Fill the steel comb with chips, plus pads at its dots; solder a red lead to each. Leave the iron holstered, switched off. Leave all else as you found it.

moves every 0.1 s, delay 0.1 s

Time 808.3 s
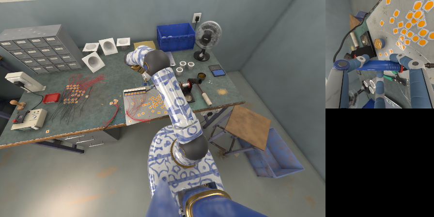C561 R495650383568572489446560560043t500464647i532516647m486509648e494567331

hold
hold
hold
hold
hold
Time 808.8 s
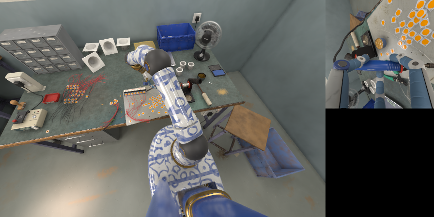C561 R496650383568572489446560560043t500464647i532516647m486509648e495567331

hold
R498501499
R496503499
R496504499
R498504500
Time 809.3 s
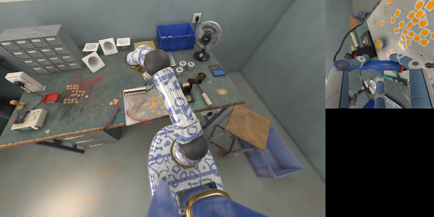C561 R495650383568572489446560560043t500464647i532516647m486509648e494567331

hold
R500501500
R500501499
hold
hold
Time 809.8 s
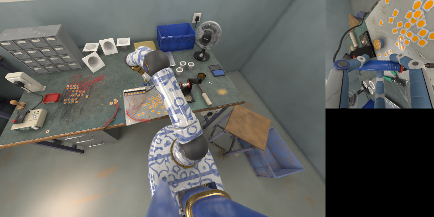C561 R495652383568572489446560560043t500464647i532516647m486509648e494568332

hold
hold
hold
hold
hold
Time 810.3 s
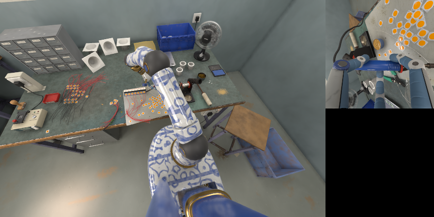C561 R495652383568572489446560560043t500464647i532516647m486509648e494568331

hold
hold
hold
R499500500
Re503501502
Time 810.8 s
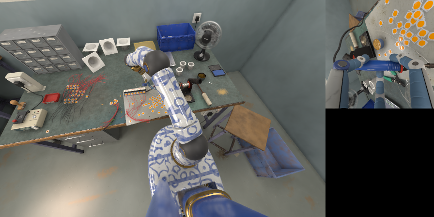C561 R495652383568572489446560560043t500464647i532516647m486509648e494568331

hold
hold
hold
hold
hold
